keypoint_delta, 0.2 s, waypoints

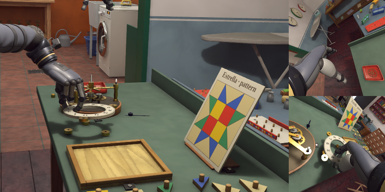R -191 366 1117, 7 100 -4, 94 -8 -33, 19, tips 15 29 124, 24 62 126, 6 63 125, -10 43 56, -22 42 51. L -175 120 1621, 0 100 0, -83 0 -56, 96, tips 15 12 123, 21 -106 124, 4 -106 125, -13 -107 122, -28 -104 102. Base. Camera 1230, 1 28 96, 100 -5 0

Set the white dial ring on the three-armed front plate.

R502479503511498490486501513t503527490i497485495m500486494r500500500l500500500 L500500500 B500500500
